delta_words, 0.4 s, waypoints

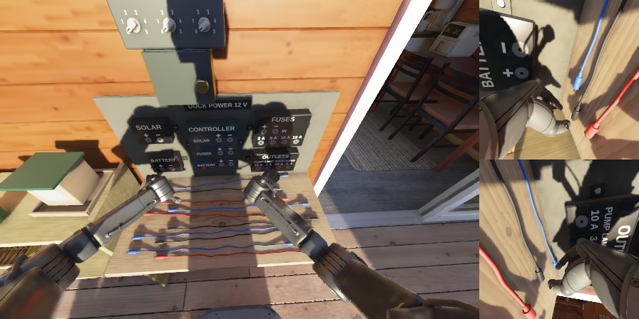R 154 612 449, 64 76 11, -5 -11 99, 12, tips 13 22 104, 13 56 105, 5 37 62, -8 34 56, -18 33 50. L -364 613 418, -64 77 -3, 8 3 -100, 11, tips 12 -22 104, 13 -56 105, 6 -36 62, -8 -34 56, -18 -33 50. Base. Camera 654, 0 72 70, 100 0 0

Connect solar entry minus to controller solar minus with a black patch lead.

R down 32 tipnear 6 cw 3 tipright 4 open 1t500500500i500500500m500500500r500500500l500500500 L left 2 down 30 away 2 tipnear 2 ccw 2 tipleft 4t500500500i500500500m500500500r500500500l500500501 B500500500
